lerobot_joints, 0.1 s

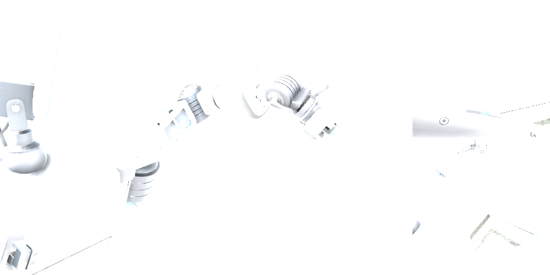R joints 88 25 -12 118 -63 86 14, 315 -89 1375, -14 94 -30, 97 8 -23, 110. L joints 85 119 -48 115 -97 57 32, 361 641 1263, 74 35 -57, 42 -91 0, 0. Torso joints 477. Camera 800 -312 1667, -65 67 -36, 72 69 0
{"right_j1.pos": 87.8, "right_j2.pos": 25.0, "right_j3.pos": -11.7, "right_j4.pos": 118.1, "right_j5.pos": -62.8, "right_j6.pos": 86.1, "right_j7.pos": 13.6, "right_grip.pos": 100, "left_j1.pos": 85.4, "left_j2.pos": 118.8, "left_j3.pos": -48.0, "left_j4.pos": 114.9, "left_j5.pos": -97.3, "left_j6.pos": 57.1, "left_j7.pos": 31.7, "left_grip.pos": 0, "t1.pos": 477.0}

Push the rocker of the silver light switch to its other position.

{"right_j1.pos": 87.8, "right_j2.pos": 25.0, "right_j3.pos": -11.7, "right_j4.pos": 118.1, "right_j5.pos": -62.8, "right_j6.pos": 86.1, "right_j7.pos": 13.6, "right_grip.pos": 100, "left_j1.pos": 84.8, "left_j2.pos": 117.6, "left_j3.pos": -47.9, "left_j4.pos": 113.3, "left_j5.pos": -97.7, "left_j6.pos": 56.8, "left_j7.pos": 31.2, "left_grip.pos": 0, "t1.pos": 477.0}
